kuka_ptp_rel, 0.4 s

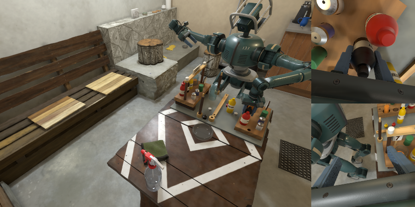R joints 131 76 -105 101 -20 96 -66, 325 -257 340, -25 79 -57, 95 30 0, 92. L joints 109 55 -113 94 -80 82 -118, 486 310 86, -1 0 -100, 43 -90 0, 40. Torso joints 241. Base. Camera 1406 485 784, -52 -58 -63, -73 68 -3

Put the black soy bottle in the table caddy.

L: PTP_REL {A1 -0.13, A2 -0.02, A3 -0.04, A4 0.00, A5 -0.09, A6 -0.15, A7 0.02}
L: GRIP(62.0)
